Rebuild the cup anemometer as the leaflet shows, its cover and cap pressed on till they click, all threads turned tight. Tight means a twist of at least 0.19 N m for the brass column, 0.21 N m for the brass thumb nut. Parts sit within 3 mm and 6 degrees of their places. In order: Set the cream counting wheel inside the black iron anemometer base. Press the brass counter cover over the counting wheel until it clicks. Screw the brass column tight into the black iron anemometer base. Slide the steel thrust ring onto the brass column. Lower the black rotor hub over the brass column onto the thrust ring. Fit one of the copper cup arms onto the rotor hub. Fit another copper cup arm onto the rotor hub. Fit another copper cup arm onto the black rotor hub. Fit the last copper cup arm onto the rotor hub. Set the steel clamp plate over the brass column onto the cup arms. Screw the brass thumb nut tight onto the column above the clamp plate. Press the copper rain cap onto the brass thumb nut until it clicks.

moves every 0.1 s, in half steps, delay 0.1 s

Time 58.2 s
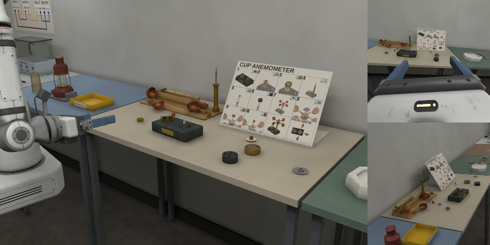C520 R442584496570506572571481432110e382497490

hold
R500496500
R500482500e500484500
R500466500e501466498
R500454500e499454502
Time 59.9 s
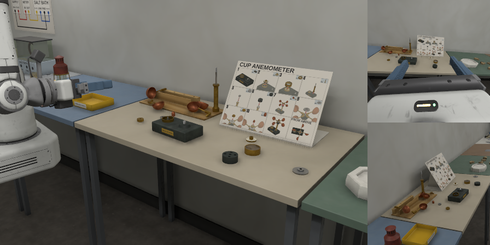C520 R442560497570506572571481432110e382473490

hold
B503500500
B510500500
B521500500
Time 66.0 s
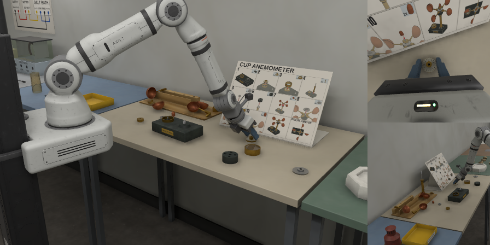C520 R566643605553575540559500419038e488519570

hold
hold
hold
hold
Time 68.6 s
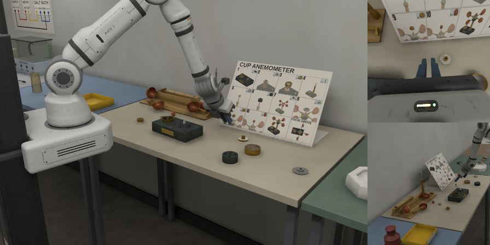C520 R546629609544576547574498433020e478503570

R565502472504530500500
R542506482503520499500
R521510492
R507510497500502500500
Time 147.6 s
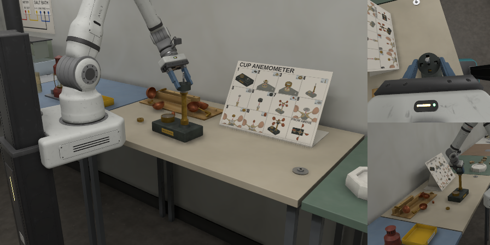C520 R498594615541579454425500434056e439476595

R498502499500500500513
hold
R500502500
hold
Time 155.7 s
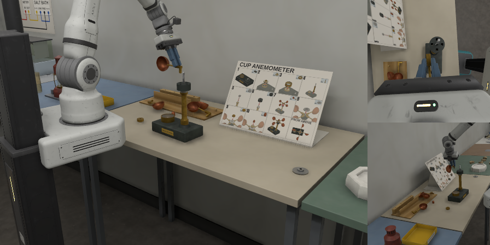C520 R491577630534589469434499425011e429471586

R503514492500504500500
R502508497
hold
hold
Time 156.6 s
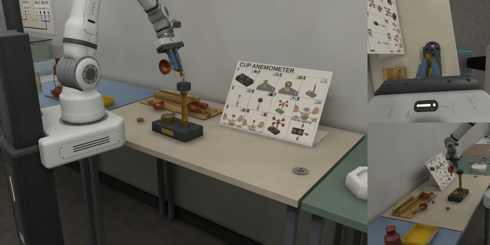C520 R492579626533589468430500428011e430471585

hold
R496506491
R493512481
R494514480501500498500
R497512486
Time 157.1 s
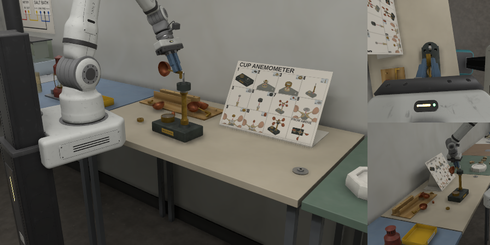C520 R491582623534589468430501428011e429470584

R497512493
R498512499
R500512500
R500512500
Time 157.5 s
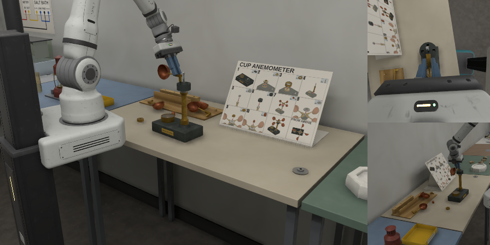C520 R491584622534588468430501428011e430471585

hold
hold
hold
R499508502
R499518502
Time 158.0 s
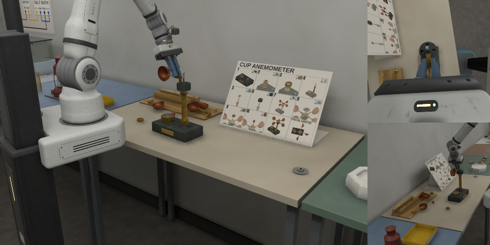C520 R491585622534588468430501428011e431471586

R499520502
R499516502
R498508499
hold
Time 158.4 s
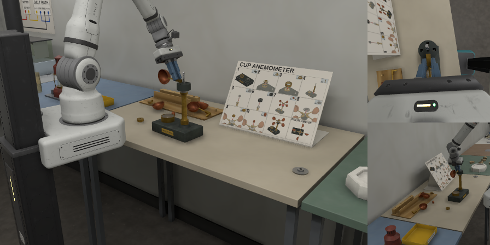C520 R491589622534588468430501428011e432472588

hold
R499500502502500501515
hold
hold
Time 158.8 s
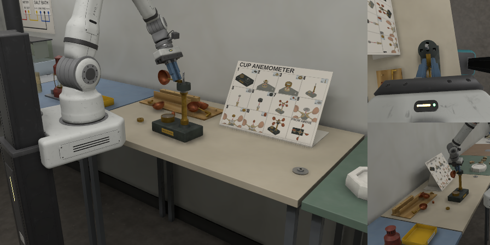C520 R491589622534588468430501428014e432472588

R500500500
hold
hold
R496492502
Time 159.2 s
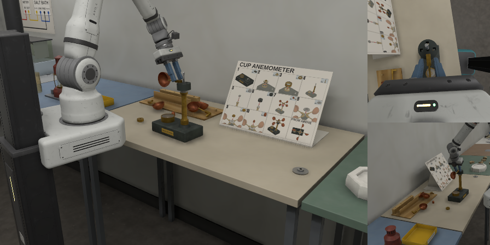C520 R491589622534589468430501428026e432472588

R494476510499500502500
R497470527495500504500
R512478545493500507500
R528504565491500514494
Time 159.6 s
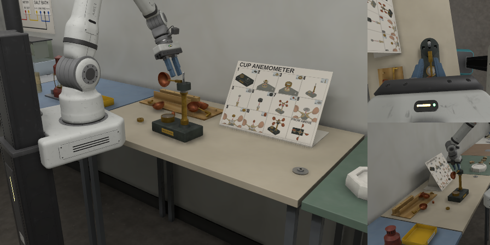C520 R490585626532589467430498428026e431472588

R541534578491502518500
R545556583492504521500
R544566584493504522500
R544568584498502522500
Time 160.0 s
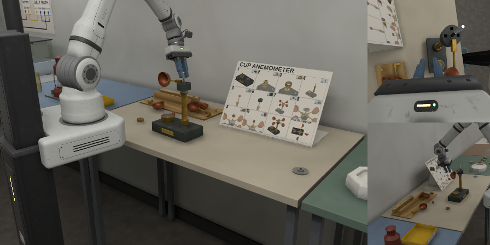C520 R499594645517590460430482430020e447486609

R544570584501502522500
R544570584503502521500
R544570584506500520500
R544570584511498521500
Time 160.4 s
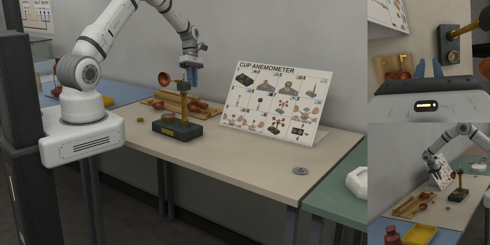C520 R507607661503592460433472431020e457501621

R543572586514498519500
R541570581516496515500
R535566572516496512500
R526556549514496509500
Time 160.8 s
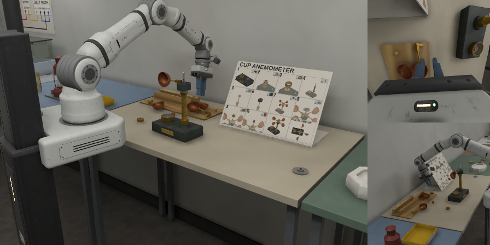C520 R517624681490595470439470426020e470529632

R512542522
R504524505504500500500
R500510500
R501504498
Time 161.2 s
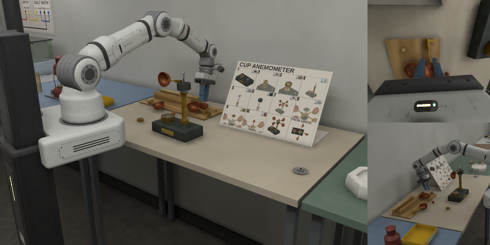C520 R519630684489596473440472425020e472536634

hold
R498500499
hold
R500500500
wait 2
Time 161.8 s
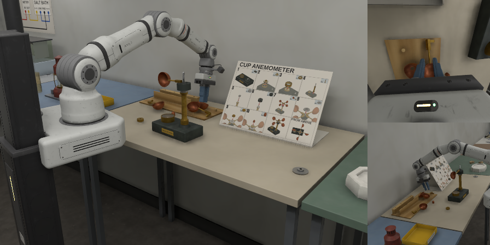C520 R519631684489596473440472425020e472536634

hold
R496516495502500497500
R495532490504500498500
R493536489504500498500
R495532490
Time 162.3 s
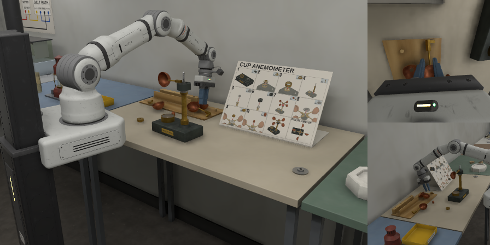C520 R518634683490596475440474424020e472535633

R495528492501500498500
R497524493
R498514496
hold
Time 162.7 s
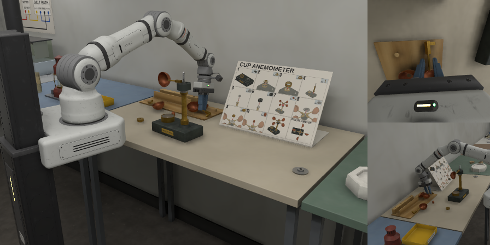C520 R517641681491597476440475424020e473536634

hold
R500500500500500500480
hold
hold
hold
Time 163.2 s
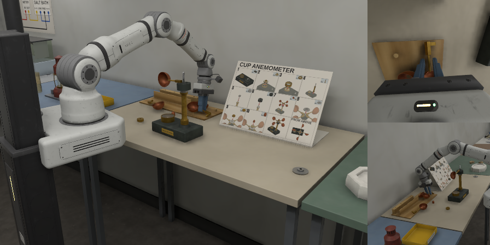C520 R517641681491597476440475424010e473536634

hold
hold
hold
hold
R500478500
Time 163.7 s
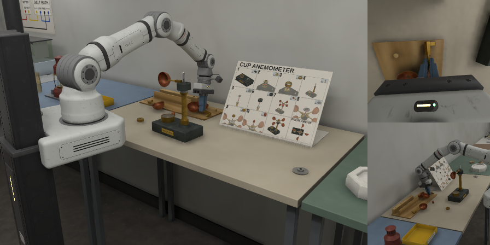C520 R517641681491597476440475424005e473536634

R499458497498502499500
R496440483494512494500
R493432467485526486500
R492422445477546473500
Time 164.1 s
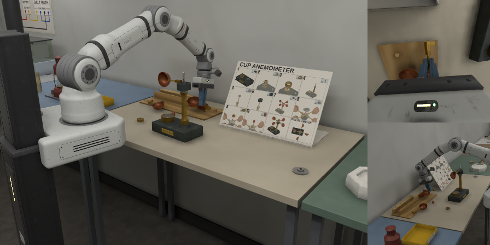C520 R517632678492596473434475429005e472531632

R488416429472562461500
R486414420472568454500
R487416419474568448500
R489418420477566443500
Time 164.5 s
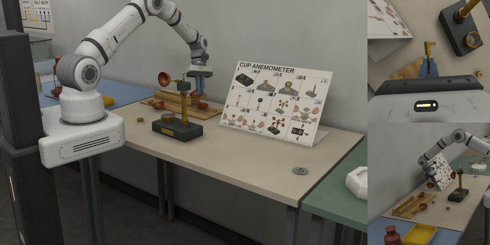C520 R514613661506589454403494476005e463511626

R488416422480564438500
R488416422484560435500
R490416423489556431500
R490416423491554428500
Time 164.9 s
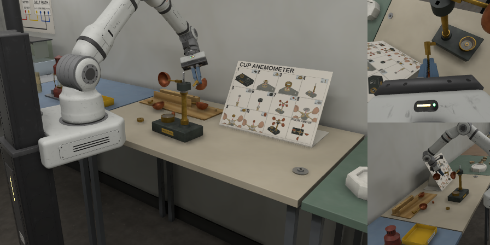C520 R512595644521576439410539517005e455498619

R489420424495550426500
R489432434501540432500
R491450447503532443500
R495478466502520463500
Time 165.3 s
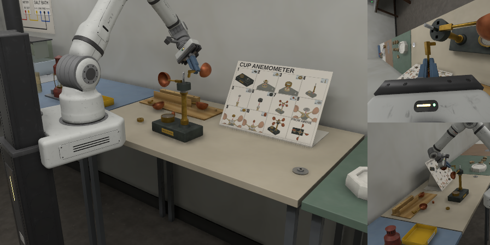C520 R510581630535562430448575541005e448488611

R498502485499510483500
R500508496499504494500
R499504497
R499502497501500498500
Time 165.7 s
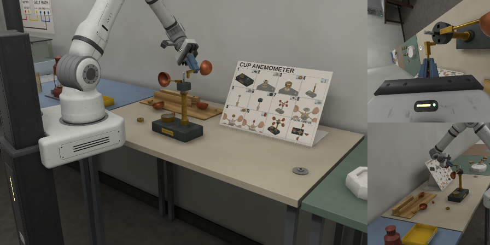C520 R510582628536559428456579543005e448488612

hold
hold
hold
hold
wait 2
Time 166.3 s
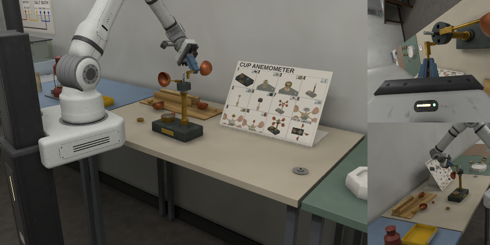C520 R510582628537559428456579543005e448488612

R495504497493500496500
R490510494488502490500
R490514496
R497514498497500498500
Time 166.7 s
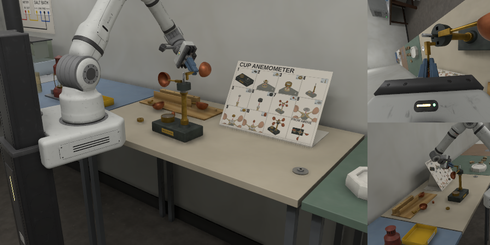C520 R508583627539554425460583539005e448489614

R499514497
R499514497
hold
R500502500
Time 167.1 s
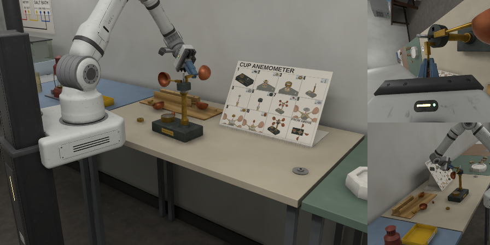C520 R508587627539553425460583538005e449491615

hold
hold
R500508500
R500518500
